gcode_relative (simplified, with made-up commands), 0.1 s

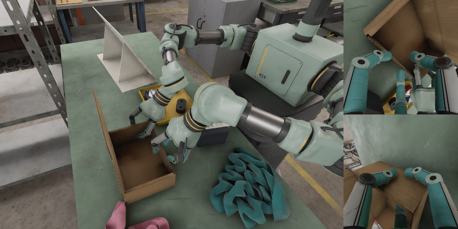R 674 -84 893, 60 -5 -80, -64 57 -51, 18, tips 0 -16 147, 15 9 147, -15 8 147. L 648 83 967, 38 -29 -88, 89 -14 43, 40, tips 0 28 147, 24 -14 147, -24 -14 147. Base. Camera 809 388 1460, -36 -61 -71, -87 49 3

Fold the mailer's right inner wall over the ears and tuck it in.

T1 G91 G1 X0.0 Y0.0 Z0.0 A0.0 B0.0 C0.0 S9.0
T1 M100 (index) -2.3 -1.2 0.1
T2 G91 G1 X-1.9 Y5.0 Z-13.2 A1.1 B0.6 C0.8 S39.6
